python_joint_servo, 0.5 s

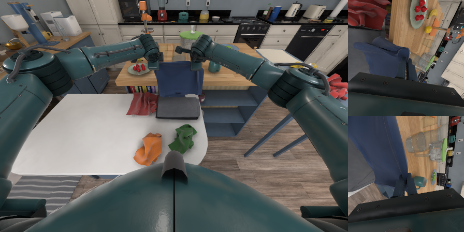R joints 85 17 -80 64 -137 61 -36, 734 -102 1114, 77 0 -64, 64 0 77, 8. L joints 93 17 -95 63 52 -55 -29, 735 94 1118, 77 -1 -63, 63 0 77, 4. Torso joints 475. Base. Head 0 49. Camera 108 0 1400, 66 0 -75, 0 -100 0
right.servo_j([1.476, 0.300, -1.403, 1.110, -2.389, 1.068, -0.623])
right.gripper.move(0.008)
left.servo_j([1.616, 0.291, -1.659, 1.105, 0.901, -0.966, -0.506])
left.gripper.move(0.004)
torso.move(0.475)
base.move(0.000, 0.000, 0.000)
head.move(0.001, 0.852)

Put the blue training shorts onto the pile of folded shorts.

right.servo_j([1.416, 0.228, -1.440, 0.939, -2.630, 0.831, -0.495])
right.gripper.move(0.006)
left.servo_j([1.533, 0.215, -1.684, 0.932, 0.643, -0.766, -0.370])
left.gripper.move(0.005)
